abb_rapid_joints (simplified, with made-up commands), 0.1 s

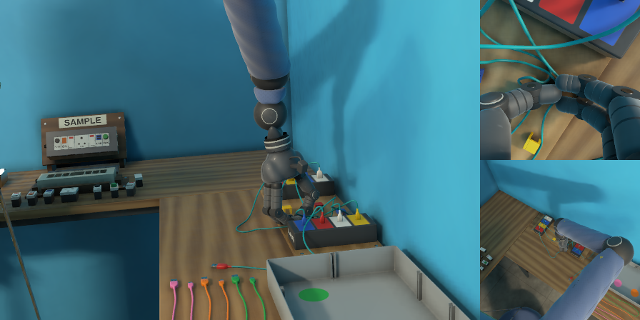R joints 88 21 -125 90 -55 -12 -36, 802 -115 21, 16 -7 -98, -95 -27 -14, 0, tips 0 -9 160, 15 4 161, -15 5 161. Torso joints 863. Base. Camera 340 -1481 537, 23 94 -24, 97 -25 -6
MoveAbsJ [87.9,20.8,-125.0,89.7,-54.8,-12.5,-36.4], v10, fine, tool0;
g_MoveTo 0.0;
Set_thumb [0.0,-9.5,159.6];
Set_index [15.2,3.7,160.6];
Set_middle [-15.2,5.2,160.9];
Set_torso [863.5];
Set_base [0.0,0.0,0.0];

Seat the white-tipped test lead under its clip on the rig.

MoveAbsJ [89.2,20.8,-125.5,90.6,-54.9,-11.9,-35.6], v60, fine, tool0;
g_MoveTo 0.4;
Set_thumb [0.0,-5.2,157.2];
Set_index [15.2,0.9,159.2];
Set_middle [-15.2,0.8,158.7];
